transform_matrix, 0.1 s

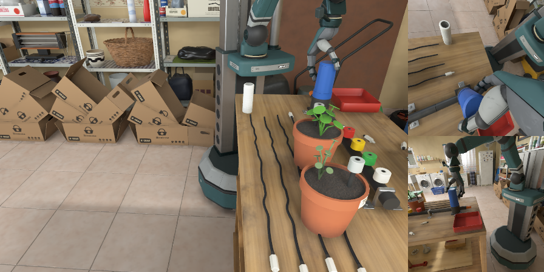R 623 -33 982, 60 8 -80, -79 -11 -60, 75, tips 15 1 124, 21 92 125, 4 91 125. Base. Camera 1338 -657 1249, -83 25 -50, 30 96 -1
matrix: 0.136 -0.790 0.597 0.623 -0.991 -0.109 0.082 -0.033 0.000 -0.603 -0.798 0.982; gripper: 0.075; thumb: 0.015 0.001 0.124; index: 0.021 0.092 0.125; middle: 0.004 0.091 0.125
base: 0.000 0.000 0.000

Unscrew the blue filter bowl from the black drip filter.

matrix: 0.136 -0.790 0.597 0.622 -0.991 -0.109 0.081 -0.033 0.001 -0.603 -0.798 0.982; gripper: 0.072; thumb: 0.015 0.000 0.124; index: 0.021 0.087 0.125; middle: 0.004 0.086 0.125
